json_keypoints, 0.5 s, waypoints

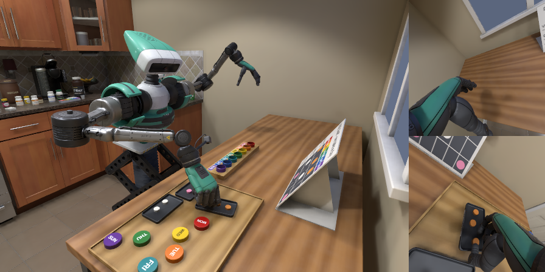R 517 -354 17, -12 3 -99, 95 -28 -13, 12, tips 17 27 106, 17 66 107, 6 43 75, -10 40 66, -21 39 60. L 430 421 309, 1 0 -100, -91 -42 -1, 96, tips 15 12 123, 21 -106 124, 4 -106 125, -13 -107 122, -28 -104 102. Base. Camera 776 -893 464, -41 85 -34, 90 43 0
{"right": {"points": [532.0, -358.1, 135.8, 502.0, -349.5, 18.9, 532.7, -358.7, 14.8], "thumb": [17.3, 27.4, 106.3], "index": [17.4, 66.3, 107.4], "middle": [6.2, 43.3, 74.6], "ring": [-10.2, 40.3, 66.4], "little": [-21.0, 39.2, 59.7]}, "left": {"points": [429.2, 420.3, 429.0, 377.8, 396.1, 308.4, 482.9, 445.1, 309.5], "thumb": [15.1, 12.0, 123.1], "index": [21.1, -105.7, 124.2], "middle": [4.0, -106.2, 125.3], "ring": [-12.5, -106.9, 121.6], "little": [-28.1, -104.4, 102.2]}, "base": [0.0, 0.0, 0.000]}

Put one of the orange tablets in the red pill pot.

{"right": {"points": [536.0, -358.3, 135.5, 506.0, -349.7, 18.5, 536.9, -358.9, 14.4], "thumb": [17.3, 27.2, 106.3], "index": [17.2, 66.3, 107.3], "middle": [6.1, 43.3, 75.0], "ring": [-10.3, 39.6, 66.3], "little": [-21.5, 39.2, 59.1]}, "left": {"points": [429.3, 420.6, 428.9, 377.9, 396.2, 308.4, 483.0, 445.4, 309.5]}}
